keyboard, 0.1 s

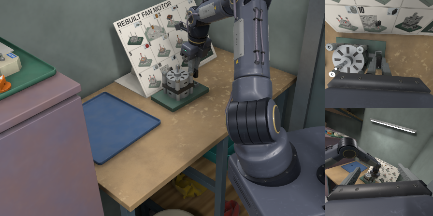R 431 369 1163, -94 7 32, 27 -39 88, 110. L 77 768 1335, -11 99 12, 74 0 67, 14. Base. Camera 857, -3 58 82, 100 5 0

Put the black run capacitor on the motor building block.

L> f2 x5
